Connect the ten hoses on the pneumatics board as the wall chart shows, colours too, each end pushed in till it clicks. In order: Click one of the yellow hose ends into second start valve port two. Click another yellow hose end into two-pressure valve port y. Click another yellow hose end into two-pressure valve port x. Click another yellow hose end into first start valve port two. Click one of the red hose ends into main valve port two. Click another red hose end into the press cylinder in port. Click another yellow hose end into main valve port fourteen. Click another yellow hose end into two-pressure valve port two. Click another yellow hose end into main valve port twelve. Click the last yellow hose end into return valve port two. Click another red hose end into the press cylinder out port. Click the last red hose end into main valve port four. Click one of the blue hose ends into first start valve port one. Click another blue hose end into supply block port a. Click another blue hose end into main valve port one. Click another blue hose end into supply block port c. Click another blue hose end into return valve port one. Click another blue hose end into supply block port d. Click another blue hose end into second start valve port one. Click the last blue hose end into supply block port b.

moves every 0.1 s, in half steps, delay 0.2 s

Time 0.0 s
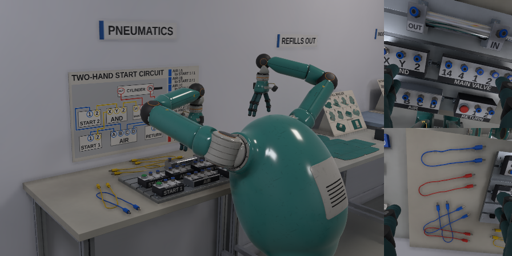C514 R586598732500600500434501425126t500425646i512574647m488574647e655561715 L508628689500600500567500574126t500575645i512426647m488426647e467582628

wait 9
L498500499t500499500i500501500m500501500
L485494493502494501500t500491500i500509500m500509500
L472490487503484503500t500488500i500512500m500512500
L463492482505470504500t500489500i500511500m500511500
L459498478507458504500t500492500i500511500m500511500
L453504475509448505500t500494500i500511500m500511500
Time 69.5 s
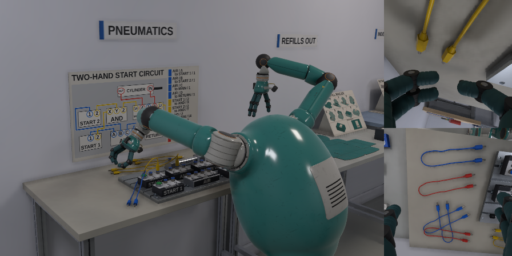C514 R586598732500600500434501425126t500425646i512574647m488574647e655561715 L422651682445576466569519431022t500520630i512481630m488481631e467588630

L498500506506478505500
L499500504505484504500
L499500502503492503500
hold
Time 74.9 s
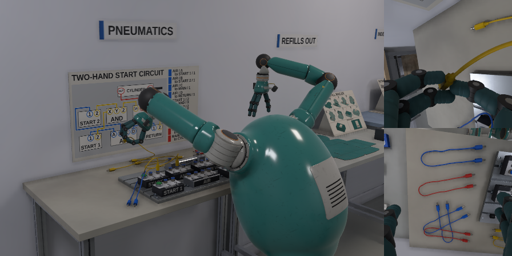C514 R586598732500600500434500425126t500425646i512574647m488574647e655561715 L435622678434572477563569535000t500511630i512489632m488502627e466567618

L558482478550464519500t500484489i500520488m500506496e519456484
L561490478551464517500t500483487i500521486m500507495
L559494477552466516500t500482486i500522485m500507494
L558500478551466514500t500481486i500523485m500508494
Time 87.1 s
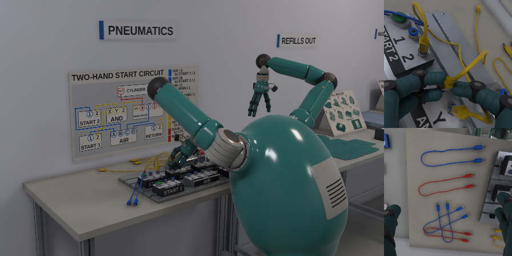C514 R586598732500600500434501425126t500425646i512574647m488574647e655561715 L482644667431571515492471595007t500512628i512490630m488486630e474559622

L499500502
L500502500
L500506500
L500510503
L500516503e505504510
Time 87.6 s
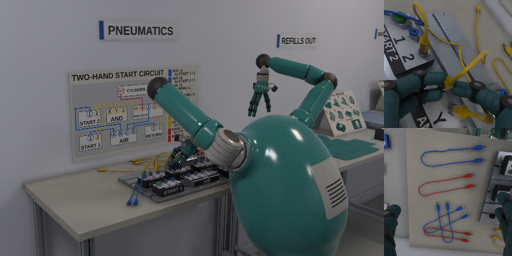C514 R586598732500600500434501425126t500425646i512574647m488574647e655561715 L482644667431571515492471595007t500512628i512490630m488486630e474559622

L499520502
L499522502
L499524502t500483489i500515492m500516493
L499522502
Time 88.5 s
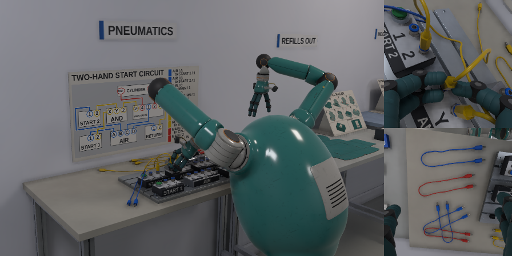C514 R586598732500600500434501425126t500425646i512574647m488574647e655561715 L482646667430570516492471595006t500512628i512490630m488488628e474560623

Lt500482487i500516490m500516492
hold
hold
L499498502
L500498500t500487491i500511493m500511495
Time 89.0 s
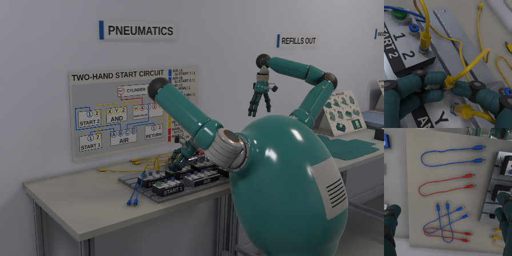C514 R586598732500600500434501425126t500425646i512574647m488574647e655561715 L482646667431571515492471595006t500512629i512490631m488488629e474560623

L502494501t500498497i500500497m500502499
L503490500t500507501i500492499m500495501
L506484500t500508501i500491499m500493501
L510478498t500509501i500492500
L520464496t500503500i500496501m500497501
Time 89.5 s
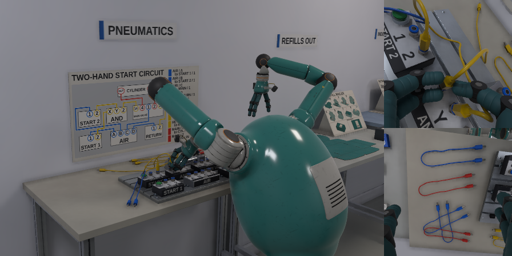C514 R586598732500600500434501425126t500425646i512574647m488574647e655561715 L482644667431571516492471595012t500515629i512486630m488486630e474559623

L526446494i500499501
L532438493e523456483
L528436495497502500500i500501500e521458478
L504436501487510502500e509466468
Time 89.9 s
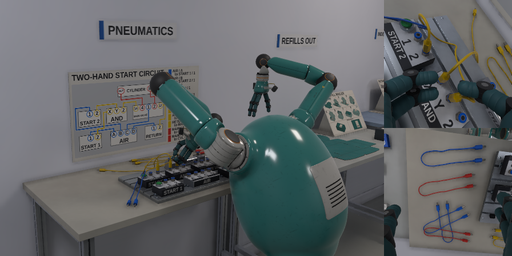C514 R586598732500600500434501425126t500425646i512574647m488574647e655561715 L487635666431571516492471595022t500520629i512481631m488481631e476554620

L475442508476520503500e494478458
L457450513468530504500
L447464516462536504500e469510466
L439474519458540506500e461526475
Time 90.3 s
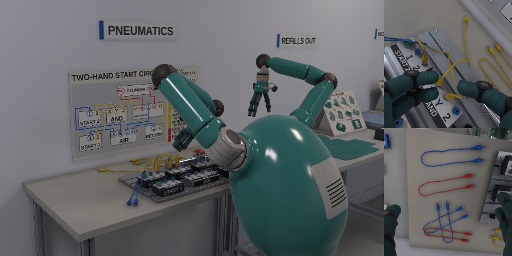C514 R586598732500600500434500425126t500425646i512574647m488574647e655561715 L487623666431571515500479598022t500520629i512481631m488481631e478547613

L433480519455542506500
L432486521455544506500
L432488521455544506500
L431492523455544506500
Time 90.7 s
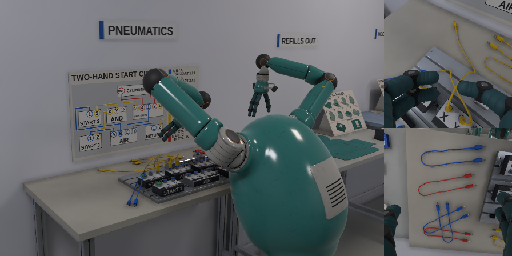C514 R586598732500600500434500425126t500425646i512574647m488574647e655561715 L472616671432572512532514594022t500520629i512481631m488481631e471550607

L429496521456544505500
L429500521456544505500
L431502520456544505500
L431504520456544505500e495510503
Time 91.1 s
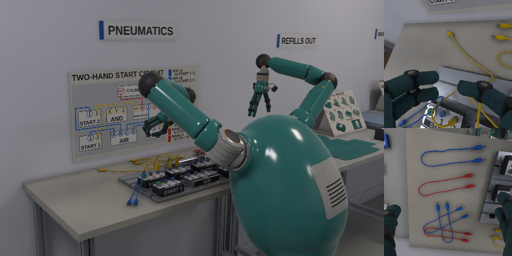C514 R586598732500600500434501425126t500425646i512574647m488574647e655561715 L458615676433573509557544569022t500520629i512481631m488481631e468553604

L432508521455544504500e496510507
L432512521455546504500e495514512
L432514521456546502500
L432518521456544502500
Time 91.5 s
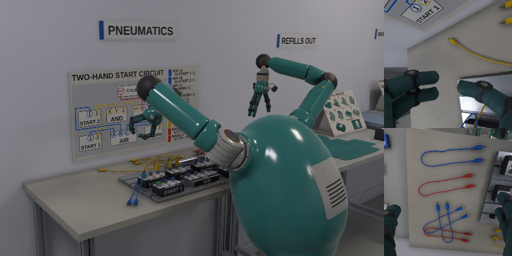C514 R586598732500600500434501425126t500425646i512574647m488574647e655561715 L443616680433574506572563529022t500520629i512481631m488481631e466556605

L435522521456544502500
L435524521457546501500
L436526519457546501500
L439532519457546501500
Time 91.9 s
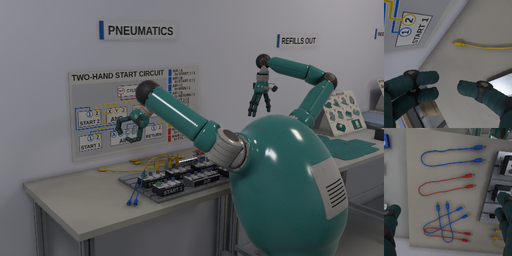C514 R586598732500600500434501425126t500425646i512574647m488574647e655561715 L428620685434575504573566483022t500520629i512481631m488481631e465561609

L443538517457546501500
L445544516457546501500
L449546514457544501500
L457550513459544499500
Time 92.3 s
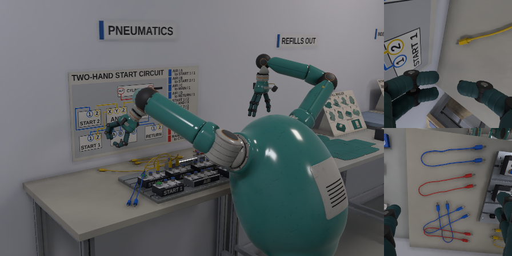C514 R586598732500600500434501425126t500425646i512574647m488574647e655561715 L415628689435576502560553441022t500520629i512481631m488481631e464568615

L466554513462542499500
L472556508466538500500
L479554506469532500500
L486554504480522499500
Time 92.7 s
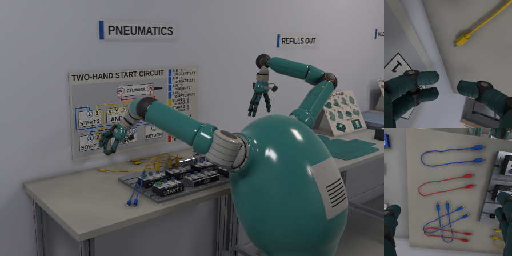C514 R586598732500600500434501425126t500425646i512574647m488574647e655561715 L406639692435576499537531412022t500520629i512481631m488481631e464577621

L493548502492510501500
L497530500497504500500
hold
hold
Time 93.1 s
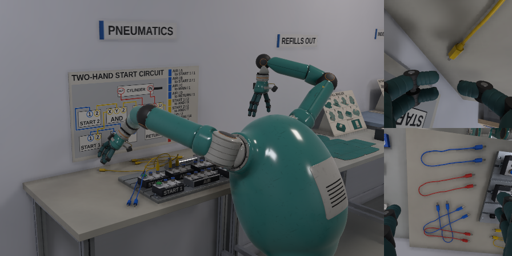C514 R586598732500600500434501425126t500425646i512574647m488574647e655561715 L403650693435576498524519405022t500520629i512481631m488481631e464585625

hold
L501524498500504500500
L503548497500506500500
L503550497500506500500
L501532498
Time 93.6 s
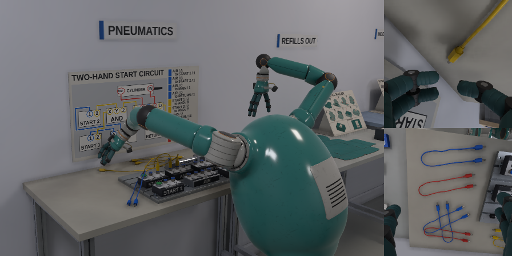C514 R586598732500600500434501425126t500425646i512574647m488574647e655561715 L403652693435576499523519404022t500520629i512481631m488481631e463586625

L501522498
L500516500
hold
hold
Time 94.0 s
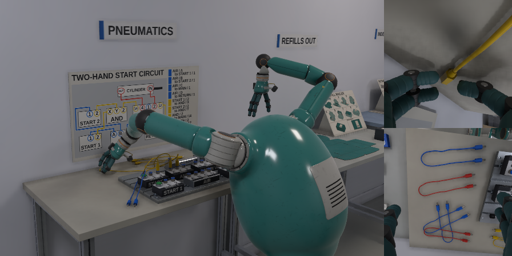C514 R586598732500600500434501425126t500425646i512574647m488574647e655561715 L404660692435576501520519404022t500520629i512481631m488481631e462590625

hold
Lt500495500i500505500m500505500
hold
Li500505500m500505500
Lt500497500i500505500m500505500
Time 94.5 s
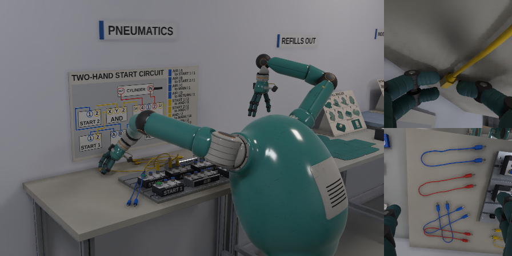C514 R586598732500600500434501425126t500425646i512574647m488574647e655561715 L404661692435576501521519404020t500519629i512482630m488482631e462590625

Lt500497500i500505500m500505500
Lt500497500i500505500m500505499
Lt500497500i500505501m500506500
Lt500501500i500499500m500505500
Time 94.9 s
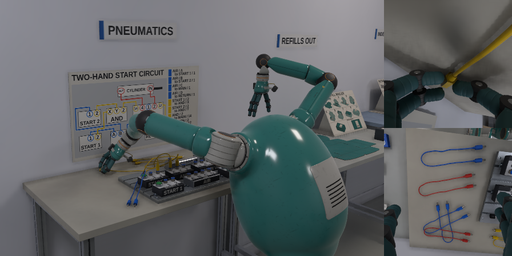C514 R586598732500600500434501425126t500425646i512574647m488574647e655561715 L404661693435576501520519404008t500514630i512488630m488489631e462590625

Lt500500499i500501500m500500499
Lt500493495i500506496m500504496
L500504500t500486490i500512493m500509493
Lt500482487i500517490m500513491
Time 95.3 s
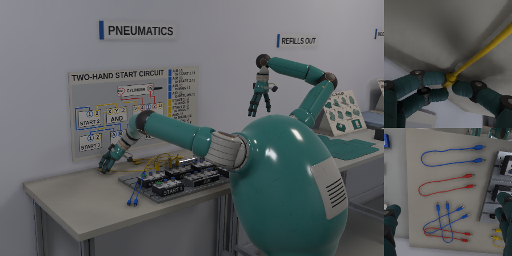C514 R586598732500600500434501425126t500425646i512574647m488574647e655561715 L404661693435576501520519404006t500513629i512488630m488493630e462590625

Lt500483488m500509494
Lt500483489i500519490m500507497
hold
L500504500t500483488i500520489
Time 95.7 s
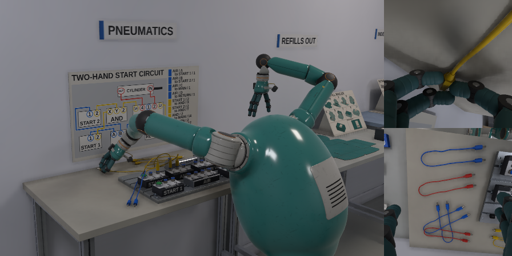C514 R586598732500600500434501425126t500425646i512574647m488574647e655561715 L404661692435576501521519404000t500510628i512487630m488501625e462590625

Li500521488m500507496
L500502500
L500496500
L499486502
L499474502t500484489
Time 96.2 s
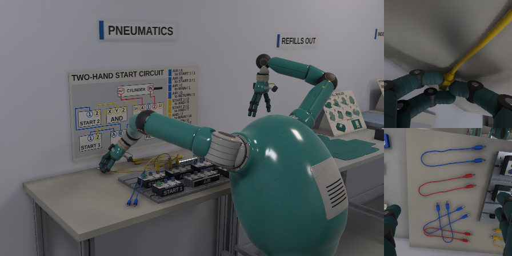C514 R586598732500600500434501425126t500425646i512574647m488574647e655561715 L404661692435576501521519404000t500509629i512487631m488502626e462590625

L500462500t500487492i500519490m500503498
L500450500t500490494i500516492m500501499
L503434497505498494500t500492495i500514493m500499500
L512414492514496483500
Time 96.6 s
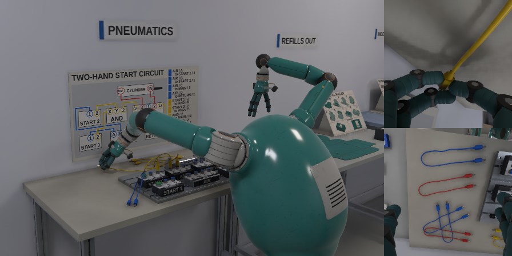C514 R586598732500600500434501425126t500425646i512574647m488574647e655561715 L404656692435576501520519404000t500509629i512487632m488502627e462587624

L526406482522494471500e487438441
L541408474527494462500t500491494i500515492m500502499e484438426
L554418465528492455500t500489493i500516491m500503498
L565430458527490452500t500487491i500518490m500505497
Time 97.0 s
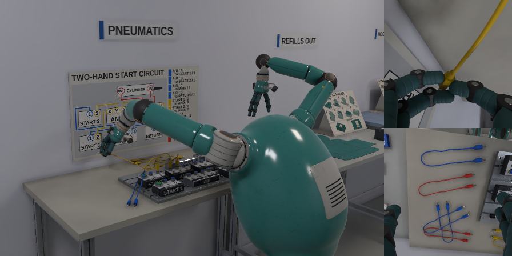C514 R586598732500600500434500425126t500425646i512574647m488574647e655561715 L407639691444583507525525407000t500510630i512487632m488501627e460577616

L573446454525490453500t500485489i500519488m500506496
L581454451525490453500t500483488i500521487m500507495
L585464449520490452500t500482487i500522486m500508494
L587472448519490450500
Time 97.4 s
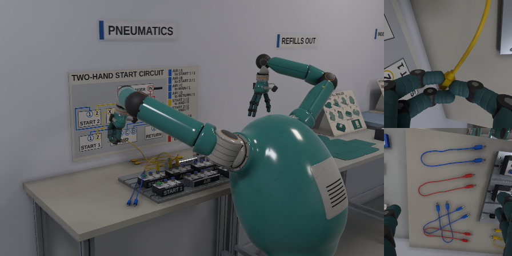C514 R586598732500600500434500425126t500425646i512574647m488574647e655561715 L421623682473594522541532414000t500510630i512488632m488502627e456569597

L587480448517488449500t500482486i500523485m500509494e495508417
L588488446514490446500e499510418
L589494448513490445500e501516422
L589500448511492447500
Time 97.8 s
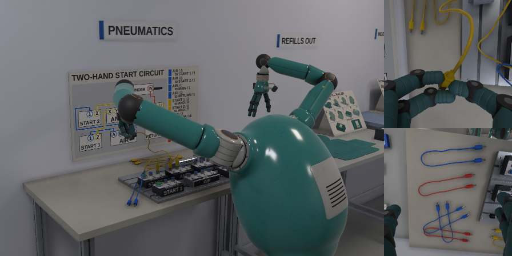C514 R586598732500600500434500425126t500425646i512574647m488574647e655561715 L440617671504594535558527423000t500509630i512487632m488502627e454569578

L591508446510492445500
L591516446506494444500
L589524448504494446500
L587532451503496444500
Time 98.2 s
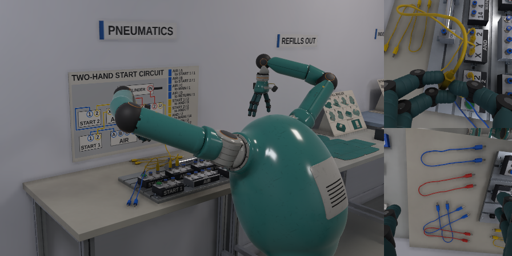C514 R586598732500600500434500425126t500425646i512574647m488574647e655561715 L460616660536582544569508428000t500509630i512487632m488503627e455573561

L580542453501498446500
L570554458500498450500e509524465
L553558469500498463500e504520480
L531554482500500482500t500483488m500506494e498516496
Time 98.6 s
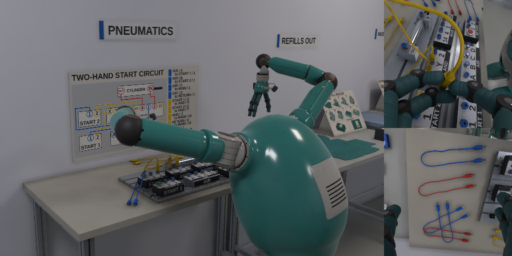C514 R586598732500600500434500425126t500425646i512574647m488574647e655561715 L479622649563562547569482430000t500509630i512487632m488503627e457580548

L515542492t500486491i500520487m500504496
Lt500490494i500517490m500501498
Lt500492495i500516491m500500499
L500500500
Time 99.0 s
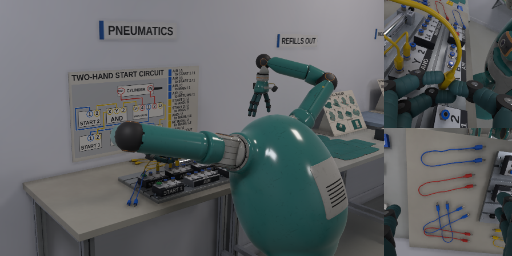C514 R586598732500600500434500425126t500425646i512574647m488574647e655561715 L487632644573550547566470431000t500509630i512487632m488503627e457583545

hold
hold
hold
hold
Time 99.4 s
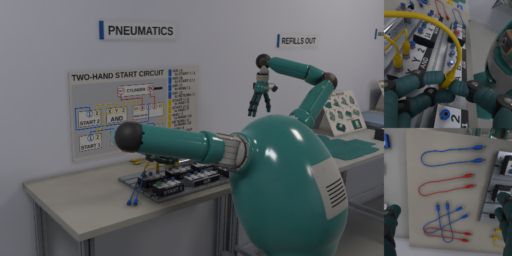C514 R586598732500600500434501425126t500425646i512574647m488574647e655561715 L487633644573550547566470431000t500510630i512488632m488502628e457583545

hold
L499504486501500496500
L499510470501498490500
L499516465501498490500
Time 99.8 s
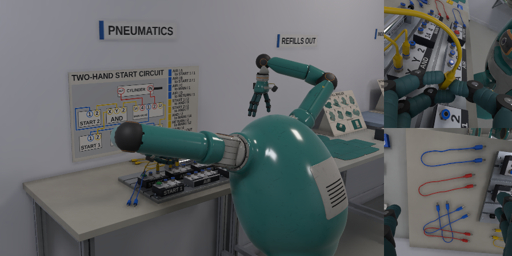C514 R586598732500600500434501425126t500425646i512574647m488574647e655561715 L487633644573550547566470431000t500510630i512488632m488502628e457583545

L499520467502498491500
L498524477
L500524487
L500520494
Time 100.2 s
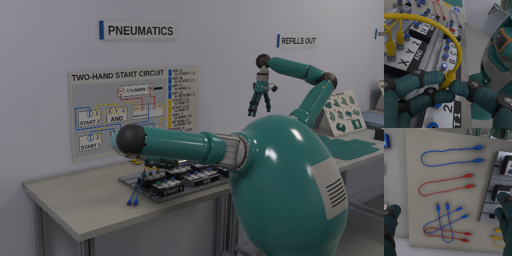C514 R586598732500600500434501425126t500425646i512574647m488574647e655561715 L487635638575545548564467431000t500510630i512488632m488502628e459584541

L498518499
L500516500
L500514500
L500512500
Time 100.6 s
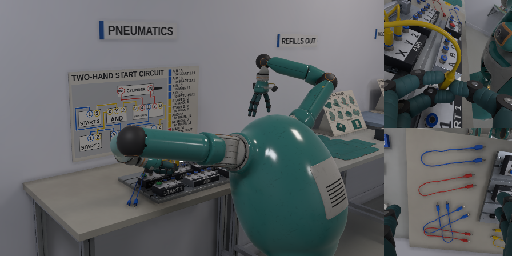C514 R586598732500600500434501425126t500425646i512574647m488574647e655561715 L487641636575544549564466431000t500510630i512488632m488502628e459585540

L500512500
L500512500
L500514500t500490494i500517489m500503497
Lt500487493i500519488m500504497
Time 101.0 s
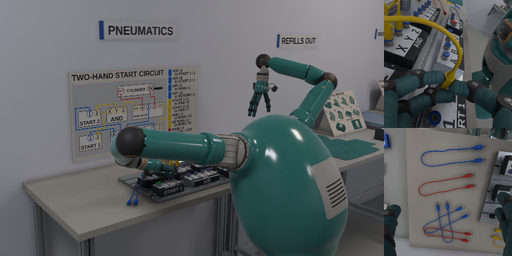C514 R586598732500600500434501425126t500425646i512574647m488574647e655561715 L487643636575544549564466431000t500510630i512488632m488502628e459586541

Lt500486491i500520487m500505496
Lt500484489i500521485m500507494
L498506499t500482487i500523484m500508493
Lt500481487
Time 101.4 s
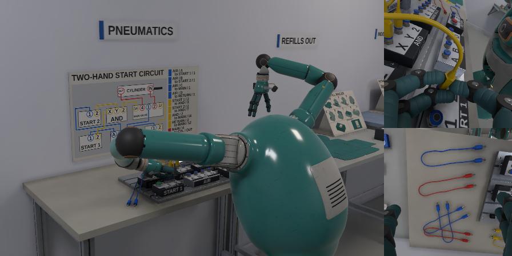C514 R586598732500600500434501425126t500425646i512574647m488574647e655561715 L487644636575544549564466431000t500510630i512488632m488502628e458587541

L500508500m500508493
L500512500e497512500
L498516499e497516500
L498522499e496516502
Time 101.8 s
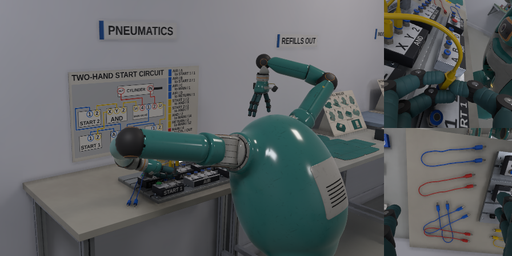C514 R586598732500600500434500425126t500425646i512574647m488574647e655561715 L487644636575544549564467431000t500510630i512488632m488502628e458587542

L498526499e496516502
L500522500t500480484i500521488e496514502
L500522500497500500500
hold
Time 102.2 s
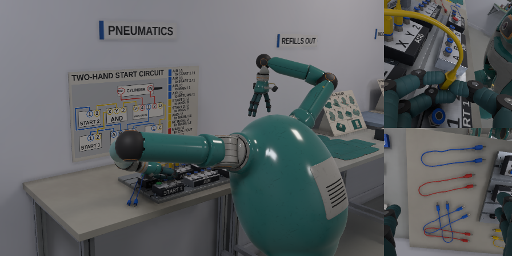C514 R586598732500600500434500425126t500425646i512574647m488574647e655561715 L487646636575544549564467431000t500510630i512488631m488503627e458589541

hold
hold
L500510500
L500502500
